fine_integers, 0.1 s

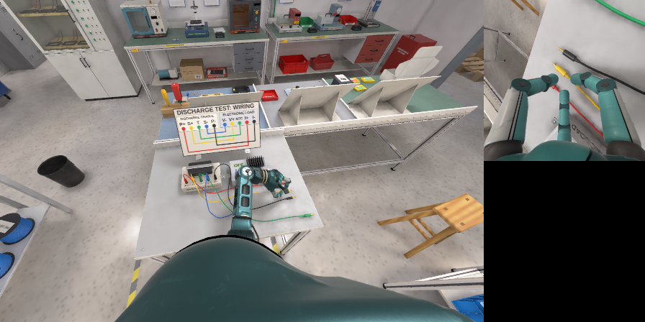R 442 -306 53, -6 -54 -84, 10 83 -54, 25, tips 0 -20 152, 18 10 152, -18 10 152. Base. Camera 102 -18 791, 59 -15 -79, -25 -97 0
44154,-30562,5274,-1743,-29792,8801,2470,0,-2050,15239,1789,1033,15216,-1801,1040,15231,0,0,0

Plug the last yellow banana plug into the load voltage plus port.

44267,-32458,2965,-2127,-29697,8773,2476,0,-2084,15239,1879,1064,15214,-1823,1039,15210,1,0,-1
